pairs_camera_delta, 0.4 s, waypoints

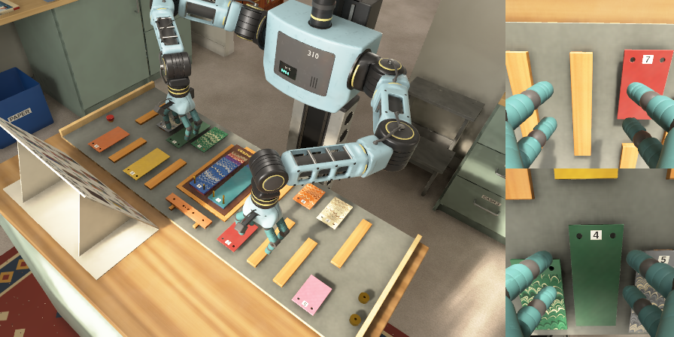R -219 -125 1225, -6 70 71, -78 -48 41, 63, tips 19 -40 131, 19 40 131, -19 39 131, -19 -40 131. L 17 158 939, -6 70 72, -78 -48 40, 63, tips 19 40 131, 19 -39 131, -19 -39 131, -19 39 131. Base. Camera 862, 6 -70 -71

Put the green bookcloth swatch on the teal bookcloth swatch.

R: position x=-7 y=+18 z=+29 rotation rx=+0.4 ry=-0.3 rz=-0.3 grip=+1 thumb thumb_x=+0 thumb_y=+1 thumb_z=+0 index index_x=+0 index_y=+0 index_z=+0 middle middle_x=+0 middle_y=+0 middle_z=+0 ring ring_x=+0 ring_y=+0 ring_z=+0 | L: position x=+0 y=+0 z=+0 grip=+1 thumb thumb_x=+0 thumb_y=+0 thumb_z=+0 index index_x=+0 index_y=+0 index_z=+0 middle middle_x=+0 middle_y=+0 middle_z=+0 ring ring_x=+0 ring_y=+0 ring_z=+0 | base forward=+0 left=+0 turn_left=+0.0
